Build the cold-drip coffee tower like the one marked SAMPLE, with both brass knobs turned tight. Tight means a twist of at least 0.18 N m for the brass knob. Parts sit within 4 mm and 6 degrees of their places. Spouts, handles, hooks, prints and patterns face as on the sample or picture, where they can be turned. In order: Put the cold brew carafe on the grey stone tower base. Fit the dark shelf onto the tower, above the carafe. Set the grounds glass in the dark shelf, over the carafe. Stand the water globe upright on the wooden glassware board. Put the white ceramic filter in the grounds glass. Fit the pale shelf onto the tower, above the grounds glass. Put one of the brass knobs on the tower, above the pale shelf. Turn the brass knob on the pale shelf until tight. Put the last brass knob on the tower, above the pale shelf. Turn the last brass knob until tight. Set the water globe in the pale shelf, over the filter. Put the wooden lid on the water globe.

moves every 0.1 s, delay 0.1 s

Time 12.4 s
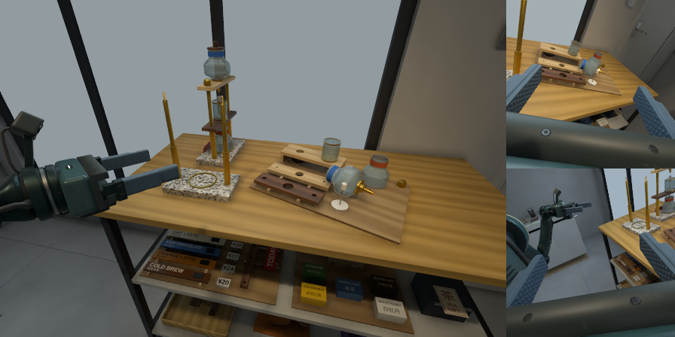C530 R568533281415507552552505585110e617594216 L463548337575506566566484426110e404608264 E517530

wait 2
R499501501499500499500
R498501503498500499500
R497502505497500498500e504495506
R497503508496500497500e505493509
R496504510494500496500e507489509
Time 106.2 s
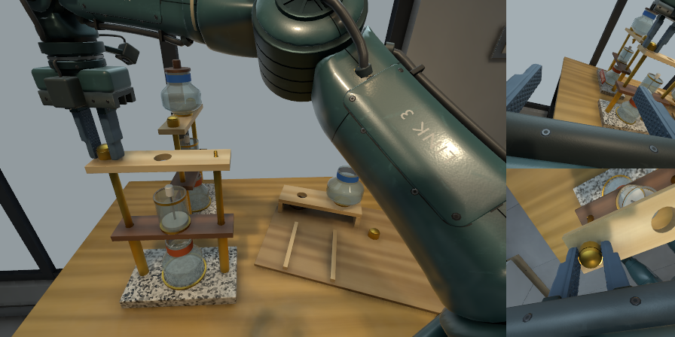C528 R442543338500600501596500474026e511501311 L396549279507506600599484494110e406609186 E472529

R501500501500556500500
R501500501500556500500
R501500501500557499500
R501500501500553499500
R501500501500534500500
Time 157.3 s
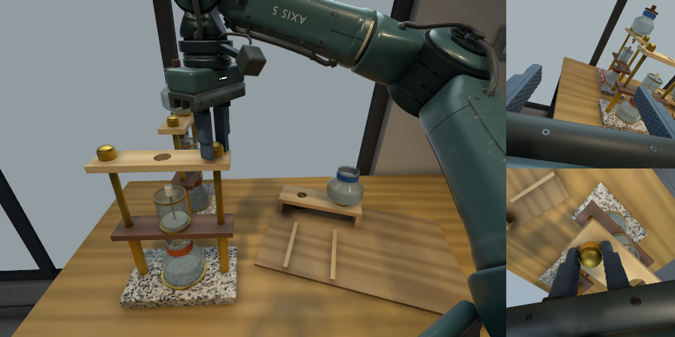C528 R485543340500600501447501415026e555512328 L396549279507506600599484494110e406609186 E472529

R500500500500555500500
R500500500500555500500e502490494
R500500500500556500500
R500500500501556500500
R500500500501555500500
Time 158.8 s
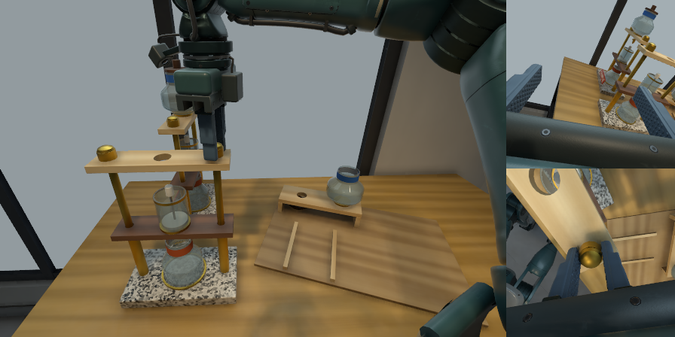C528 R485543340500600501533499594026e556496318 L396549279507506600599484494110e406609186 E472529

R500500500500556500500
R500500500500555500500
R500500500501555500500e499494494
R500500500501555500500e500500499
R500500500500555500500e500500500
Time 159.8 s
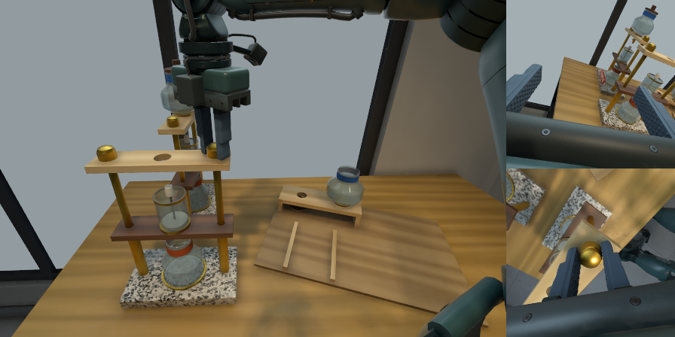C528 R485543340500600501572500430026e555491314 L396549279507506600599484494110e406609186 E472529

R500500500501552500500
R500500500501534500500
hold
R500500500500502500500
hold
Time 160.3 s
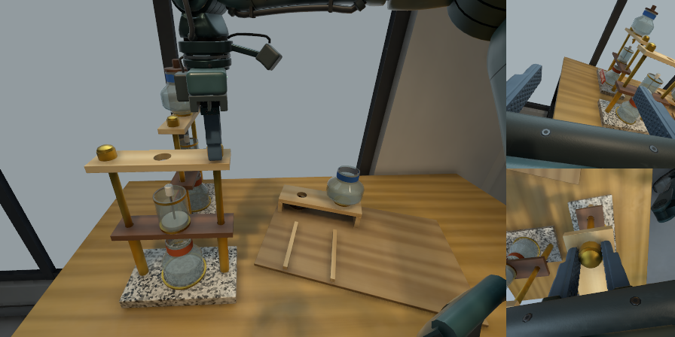C528 R485543340501600501511501401026e554489311 L396549279507506600599484494110e406609186 E472529

R500500500500500500510
hold
hold
hold
R500500500500496500500
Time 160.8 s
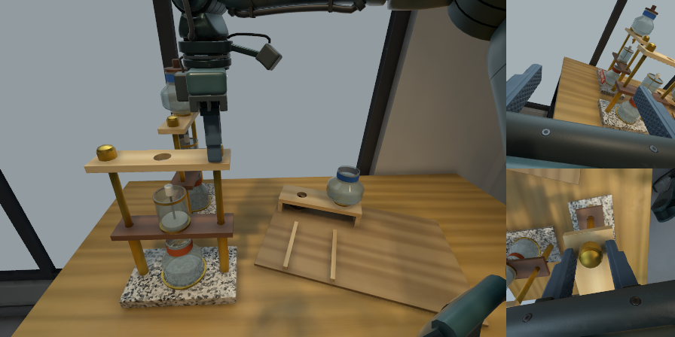C528 R485543340501600501510501401036e554489311 L396549279507506600599484494110e406609186 E472529

R500500500500478500500
R500500500500457500500
R500500500500447500500
R500500500500446500500
R500500500500444500500
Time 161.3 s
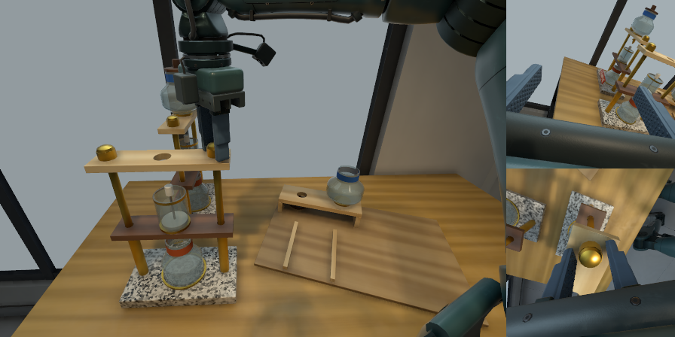C528 R485543340500600501565501424036e555493315 L396549279507506600599484494110e406609186 E472529

R500500500500444500500
R500500500500445500500e501510508
R500500500500444499500
R500500500500444499500
R500500500499445500500
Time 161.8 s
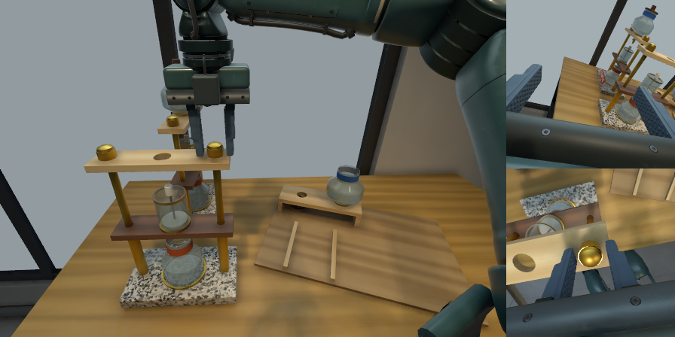C528 R485543340501600501599499515036e556499320 L396548279507506600599484494110e405609186 E472529

R500500500499445500500e501509507
R500500500500444500500
R500500500500445500500
R500501500500445500500
R500500501500445500500e499508505
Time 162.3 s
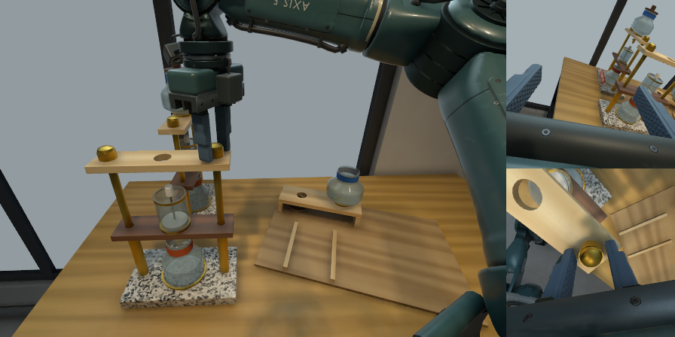C528 R485543340500600501541499591036e556505324 L396549279507506600599484494110e406609186 E472529

R500500500500445500500
R500500500500444499500
R500500500500445499500
R500500500499445500500e499502501
R500500500499445500500e501498499
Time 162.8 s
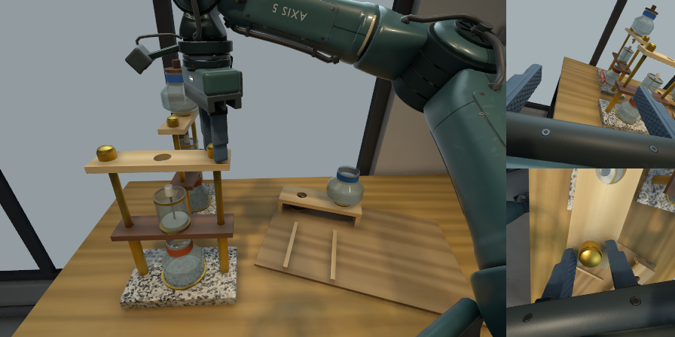C528 R485543340501600501445499584036e555510327 L396549279507506600599484494110e406609186 E472529

R500500500500444500500
R500500500500445500500e500499499
R500500500500445500500
R500499500500445500500e500500500
R500500500500445499500e500497499
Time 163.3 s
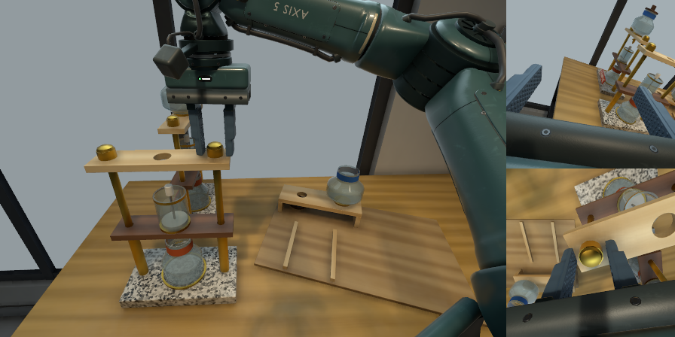C528 R485543340500600501400500508036e555509327 L396549279507506600599484494110e405609186 E472529

R500501500500444499500
R500500499500444500500e499505503
R500500500499449500500
R500500500500467500500
hold
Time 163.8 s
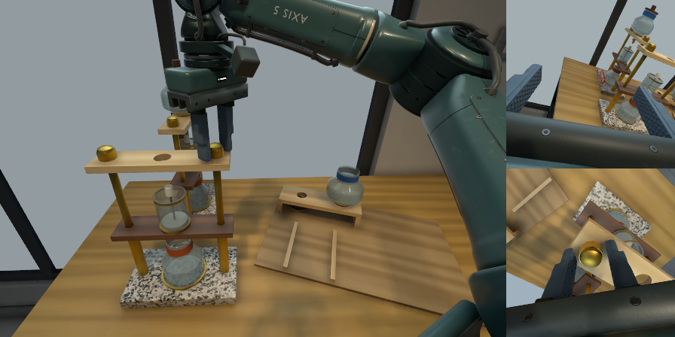C528 R485543340500600501437501422036e555511328 L396549279507506600599484494110e406609186 E472529

R500500500500498500500
R500500500500500500492
R500500500
hold
R500500500500500500492
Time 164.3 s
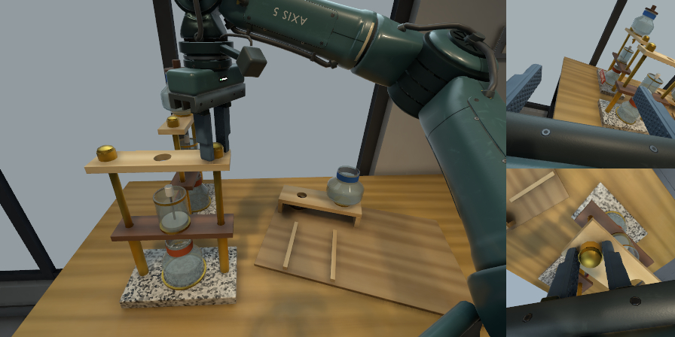C528 R485543340500600501447501415028e555512328 L396549279507506600599484494110e406609186 E472529

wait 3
R500500500500500500492
hold
hold
R500500500500522500500
R500500500500545500500e501491495
R500500500500555500500
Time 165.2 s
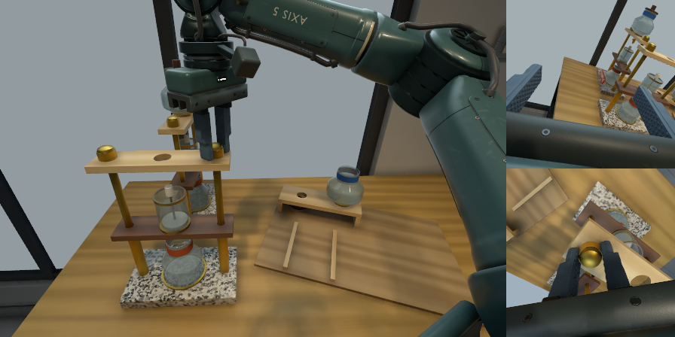C528 R485543340500600501431501428026e555512328 L396549279507506600599484494110e406609186 E472529

R500500500500555500500
R500500500500555500500
R500500500500556500500e502489494
R500500500500556500500
R500500500501555500500
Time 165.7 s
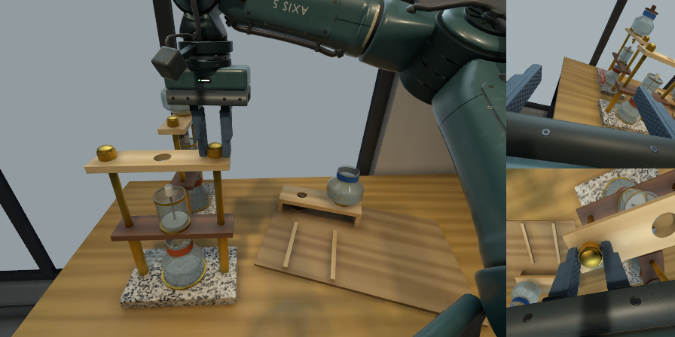C528 R485543340501600501402500520026e556507325 L396549279507506600599484494110e406609186 E472529

R500500500501555500500e501490493
R500500500500555500500
R500500500500556500500
R501500500501555500500e501488491
R501500500501555500500
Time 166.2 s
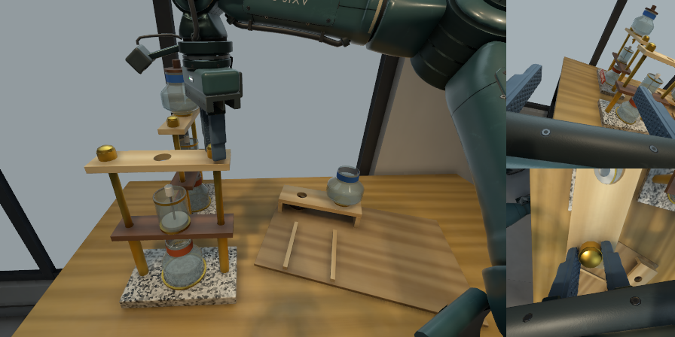C528 R484543340501600501464500593026e556502322 L396549279507506600599484494110e406609186 E472529

R501500500501555500500
R501500500500556500500e499488491
R500500500501556500500
R500500500501556500500
R501500500500556500500
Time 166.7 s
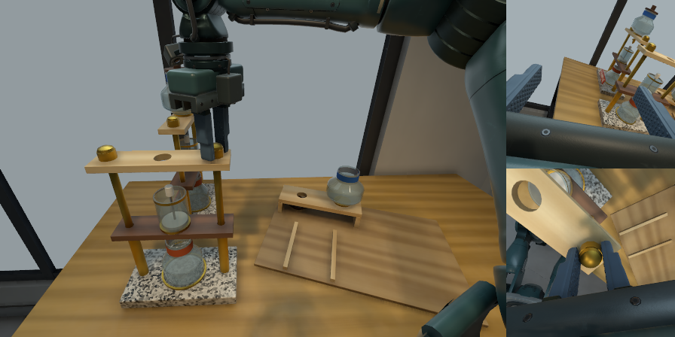C528 R484543340500600501559499581026e556496317 L396549279507506600599484494110e406609186 E472529

R501500500500556500500e497487488
R501500500500555500500e498492492
R500500499500555500500e499496496
R500500499500555500500e499499500
R500500499500555500500e500500501
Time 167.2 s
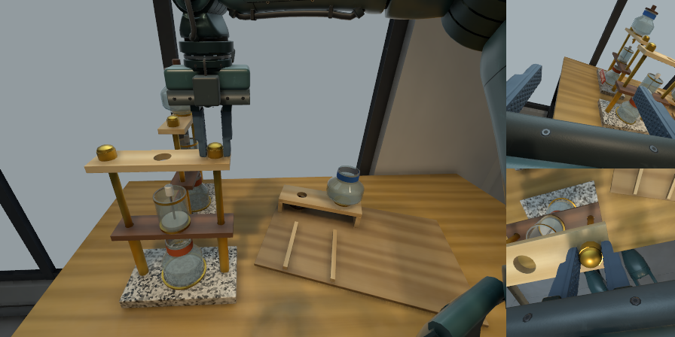C528 R485543340500600501600500494026e555491313 L396549279507506600599484494110e406609186 E472529

R500500499500556500500e500500500
R500499500500555500500e500501500
R500499500500555500500
R500499500500556500500
R500499500500553500500
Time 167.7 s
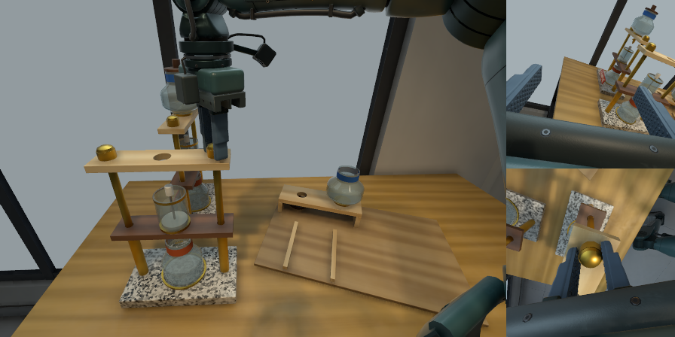C528 R485543340500600501558501418026e555491313 L396549279507506600599484494110e406609186 E472529

R500499500500534500500
hold
hold
hold
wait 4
R500498500500500499510
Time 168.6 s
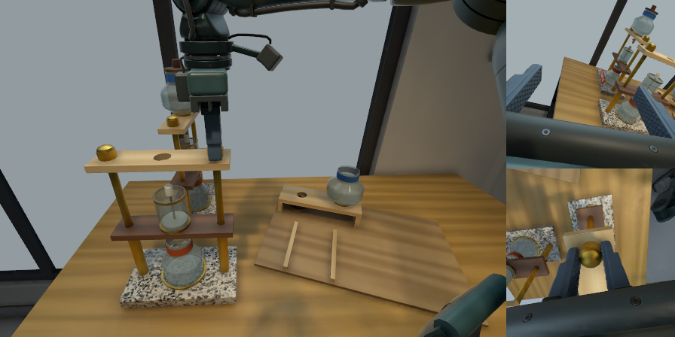C528 R485543340500600501511501401026e554488310 L396549279507506600599484494110e406609186 E472529

hold
R500499500500500500500
hold
R500501500500488500500
R500500500500467500500
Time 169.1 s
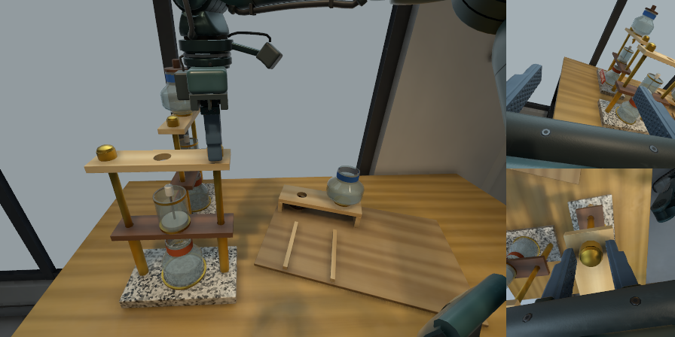C528 R485542340500600501513501401036e553488310 L396549279507506600599484494110e406609186 E472529

R500500500500452500500
R500500500500447500500
R500501500500445500500
R500501500500445500500
R500500500500445500500
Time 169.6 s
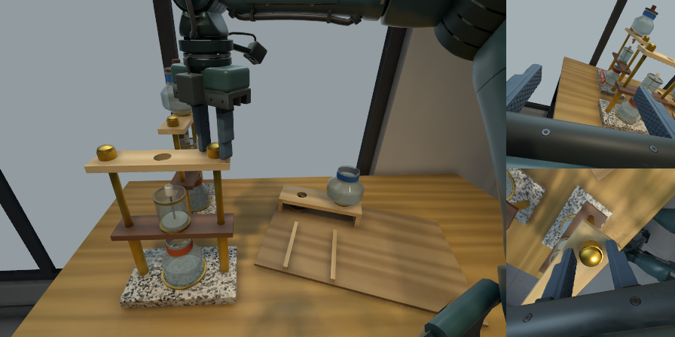C528 R485543340500600501585500447036e555493316 L396549279507506600599484494110e406609186 E472529

R500500500500446500500e501509508
R500500500500446499500
R500500500500446499500
R500500500500445500500
R500500500499445500500e501510507
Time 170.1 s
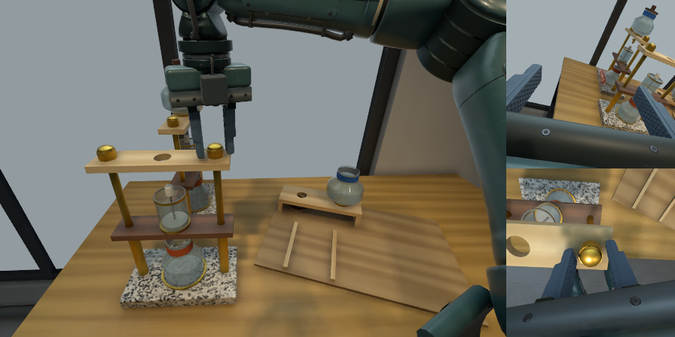C528 R485543340501600501591499542036e556499321 L396549279507506600599484494110e406609186 E472529

R500500500500446500500
R500500500500446500500
R500500500500446500500
R500500500500445499500e499508505
R500500500500445499500
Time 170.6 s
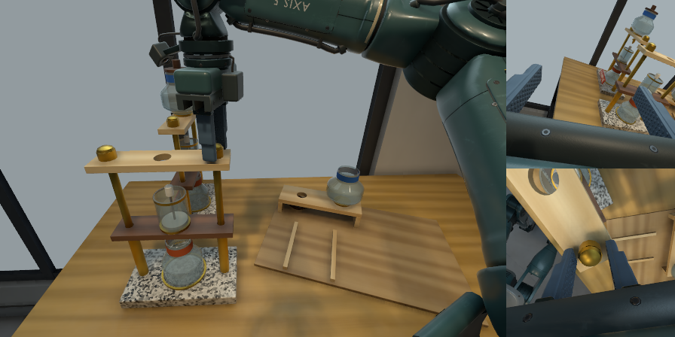C528 R485543340500600501515499599036e556505324 L396549279507506600599484494110e406609186 E472529

R500500500500445500500
R500500500499446500500e499508505
R500500500499445500500
R500500500500445499500e499501500
R500500500500446500500e500499499
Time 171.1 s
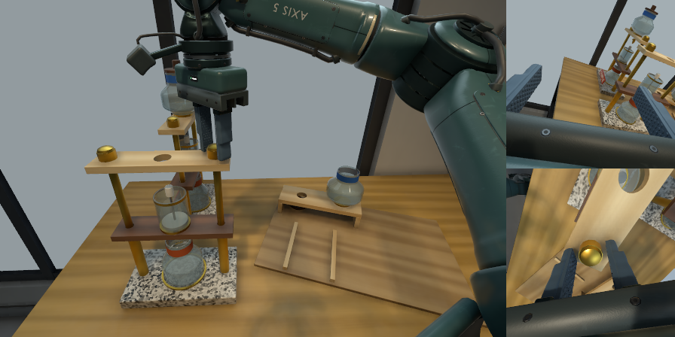C528 R485543340500600501425500566036e555510327 L396549279507506600599484494110e406609186 E472529

R500499500500446500500
R500500500500445500500e500499500
R500501500500445499500
R500500499500446499500e500499499
R500500500499445500500e500498499
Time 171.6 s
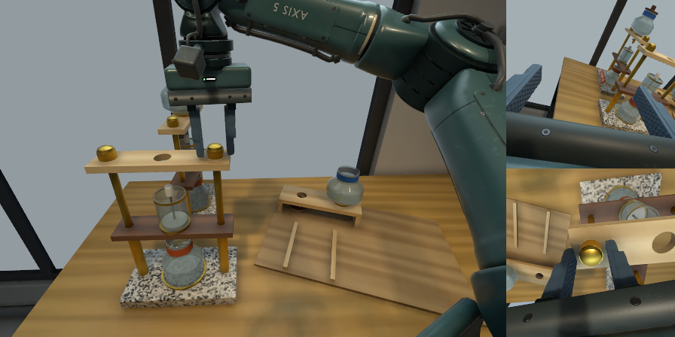C528 R485543340500600501404501474036e555510327 L396549279507506600599484494110e406609186 E472529

R500500501499445500500
R500500500500457500500
R500500500500479500500
hold
R500500500
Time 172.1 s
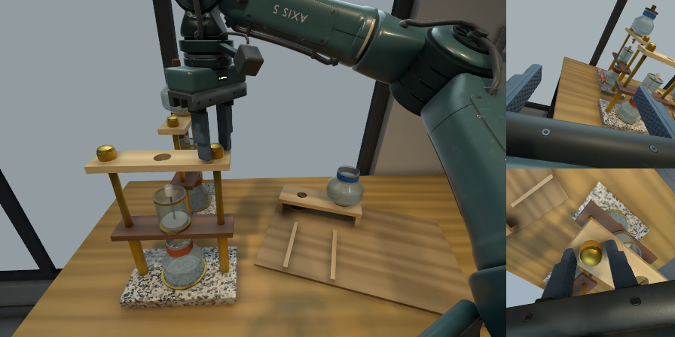C528 R485543340500600501442501419036e555511328 L396549279507506600599484494110e406609186 E472529

R500501500500500500492
hold
R500500500500500500492
R500500500500500500492
hold
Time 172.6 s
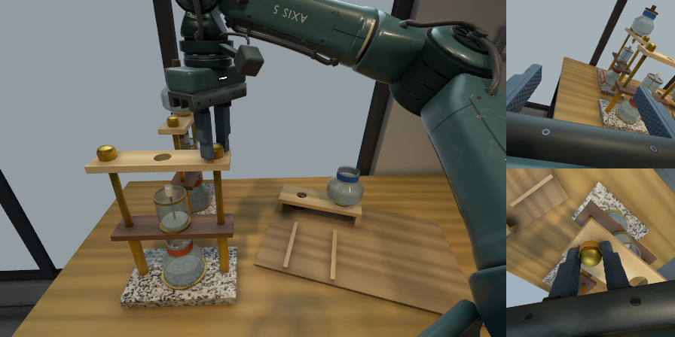C528 R485543340500600501442501418026e555511328 L396549279507506600599484494110e406609186 E472529

hold
R500500500500500500492
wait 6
R500501500500522500500e501493496
R500501500500545500500
R500501500500556500500
R500501500500556500500
R500501500500555500500e502489494
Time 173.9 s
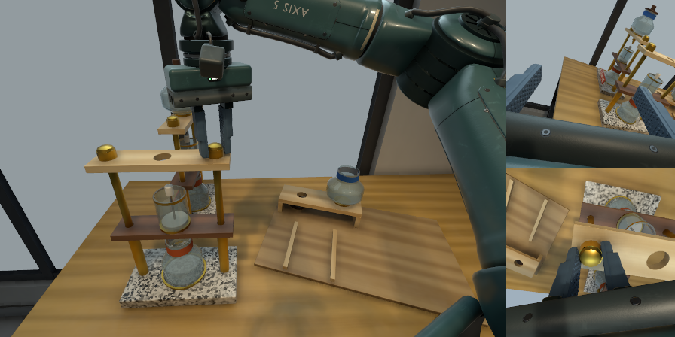C528 R485543340500600501406500466026e556508326 L396549279507506600599484494110e406609186 E472529

R500501500500555500500
R501501500500556500500
R501501500500556500500
R501501500501555500500e500489492
R500501500501555500500
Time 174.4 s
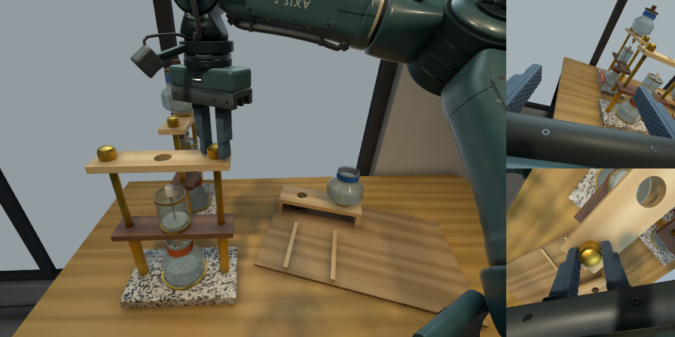C528 R485543340500600501421500561026e556504324 L396549279507506600599484494110e406609186 E472529

R500501500500555500500
R501501500500555500500e500488492
R501501500500556500500
R501501500500556500500
R501501500500556500500e498488490
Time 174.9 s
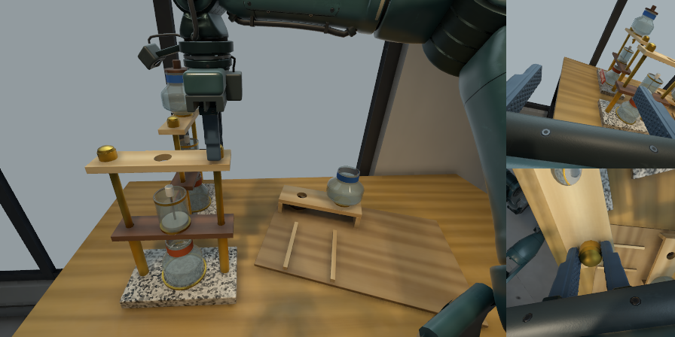C528 R485543340500600501508499600026e556498319 L396549279507506600599484494110e406609186 E472529

R501501500500556500500
R501501500500556500500
R501501500500555500500
R501501500500555500500e498494494
R501501500500555500500e499498498
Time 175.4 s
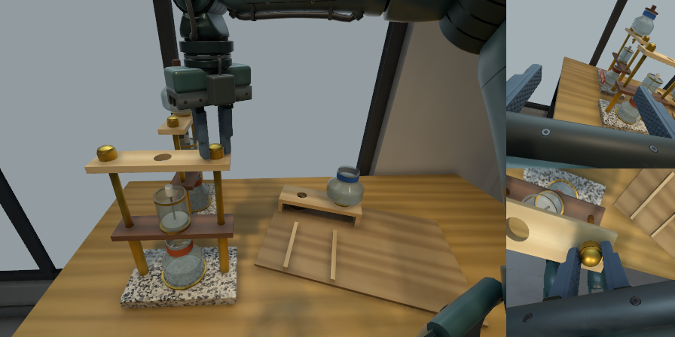C528 R485543340500600501589500546026e555492314 L396549279507506600599484494110e406609186 E472529

R500501500500555500500e499499499
R500501500500555500500e500501501
R500500500500556499500e500500500
R501500500500553500500e500501501
R500500500500535500500
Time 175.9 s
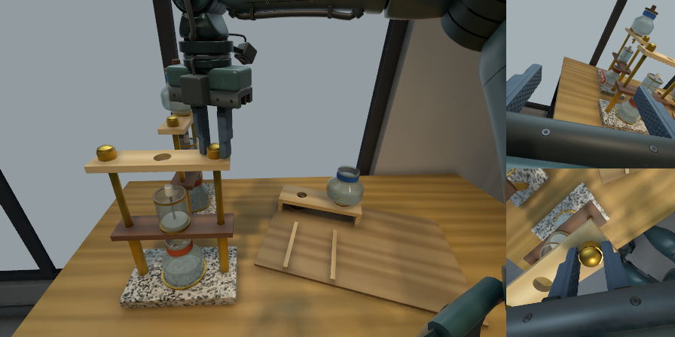C528 R485543340500600501587500451026e555491314 L396549279507506600599484494110e406609186 E472529

hold
R500500500500503500500
hold
R500500500500501500512
hold
hold
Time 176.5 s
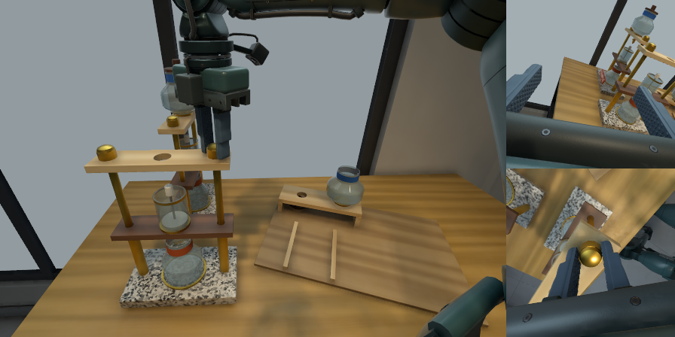C528 R485543340500600501575500434028e555491313 L396549279507506600599484494110e406609186 E472529

hold
hold
hold
R500488500
R502477502
R512478509501499501500
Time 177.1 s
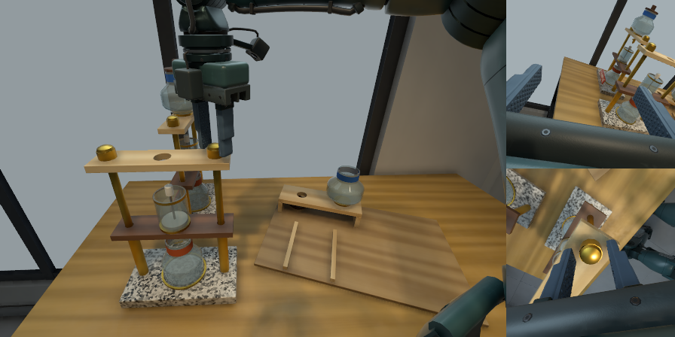C528 R485540340500600501575500434038e555491313 L396549279507506600599484494110e406609186 E472529

R522487516502498501500
R529496522505494503500
R529502523508488504500
R528506521511485504500e537517505
R525507520512485503500e536520505
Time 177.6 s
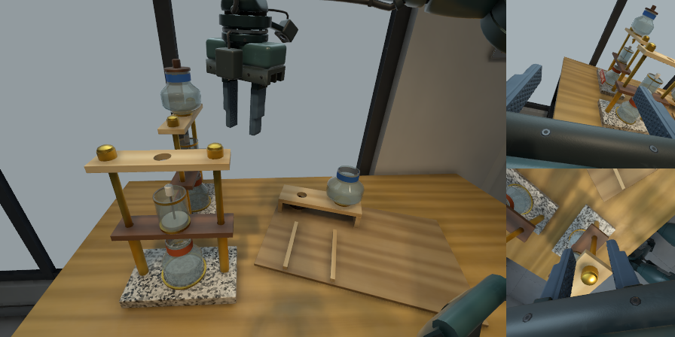C528 R497536350495599509582509444038e565493313 L396549279507506600599484494110e406609186 E472529

R525508520513486502500
R526508520514486501538
R527509520514486499500
R528511520513486497500e528525501
R529512521511485495500
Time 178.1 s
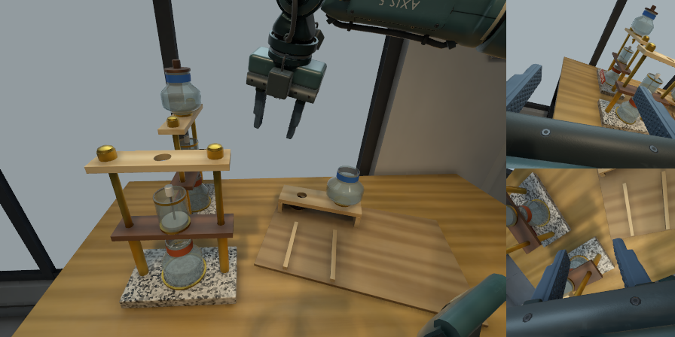C528 R511540360488595530593521471057e583503313 L396549279507506600599484494110e406609186 E472529

R530513521510485493500
R532513521507485491500
R533515520504485490500
R534516520500485489500
R532516519496485489500
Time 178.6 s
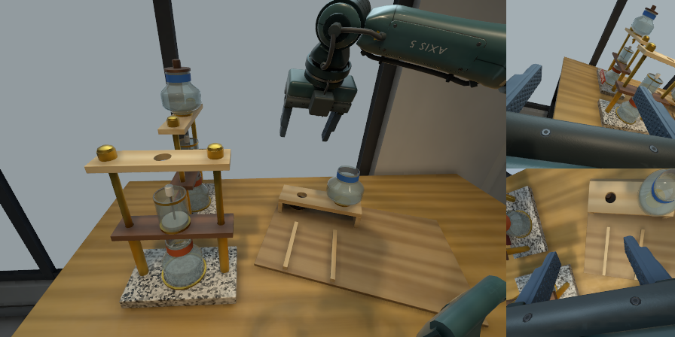C528 R528547371492592539600509501076e594515313 L396549279507506600599484494110e406609186 E472529

R530516517493485490500
R529516515491485491500e500504502
R529516514490485492500e498502503
R527516513489486493500
R526517512488486495500
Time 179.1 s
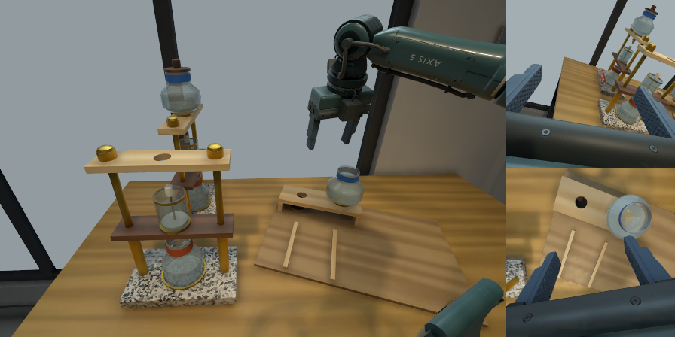C528 R542555379498597526597495525076e596519314 L396549279507506600599484494110e406609186 E472529

R526517513488485496500
R527519514488485498500
R527522514489486499500
R524524512492490499500
R520522511496495499500
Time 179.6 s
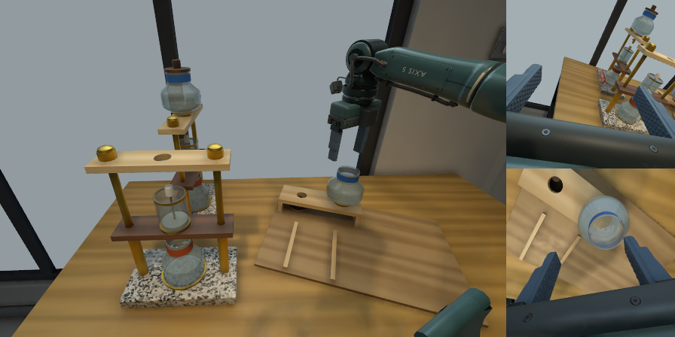C528 R557566387500600503586499551076e591522318 L396549279507506600599484494110e406609186 E472529

R511514507e500510503
R504505502500500500500
hold
hold
R500509500
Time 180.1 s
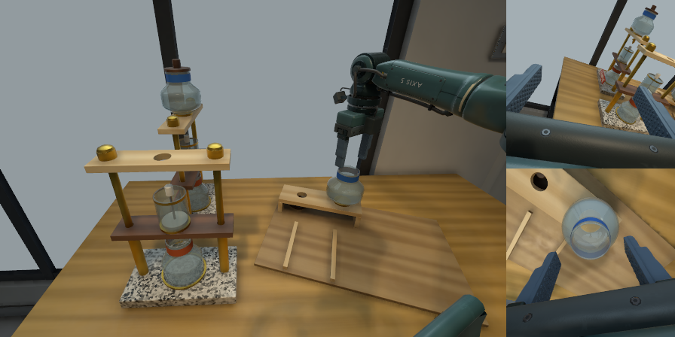C528 R561571389501600500584499554076e591525320 L396549279507506600599484494110e406609186 E472529

R500519500
R500525500
R499523500
R500518500
R501512500
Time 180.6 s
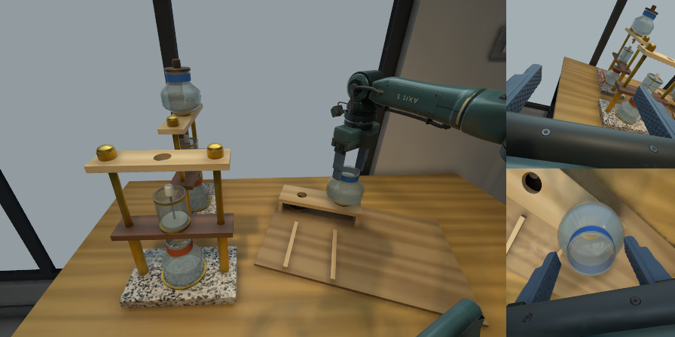C528 R561580389501600500584499554076e592528320 L396549279507506600599484494110e406609186 E472529

R500506500
hold
hold
R500500500500500500460
R500500500500500500460
R500500500500500500460
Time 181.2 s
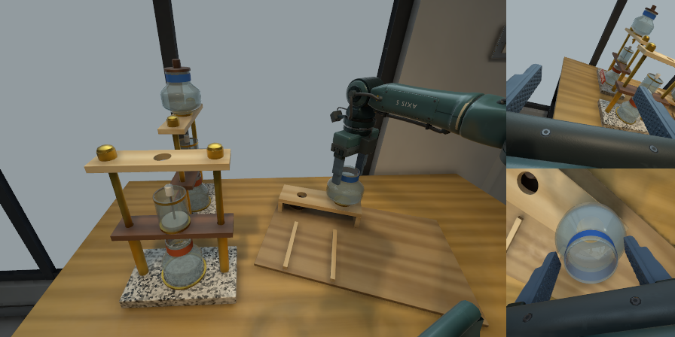C528 R561583389501600500584499554075e592529320 L396549279507506600599484494110e406609186 E472529

R500500500500500500460
R500500500500500500460
R500500500500500500490
R500500500500500500490
R500500500500500500490
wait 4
R500489500
R500479500
